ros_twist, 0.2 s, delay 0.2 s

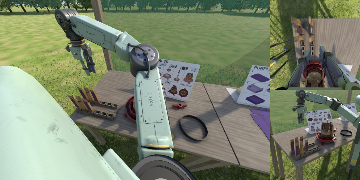R 417 554 1058, 0 -1 -100, 91 41 0, 28. Base. Camera 220 51 1353, 56 45 -69, 62 -78 0

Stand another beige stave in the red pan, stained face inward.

twist: {linear: {x: -0.033, y: -0.007, z: -0.215}, angular: {x: 0.00, y: 0.00, z: 0.00}}
gripper: {position: 0.028}
cmd_vel: {linear: {x: 0.000, y: 0.000}, angular: {z: 0.00}}
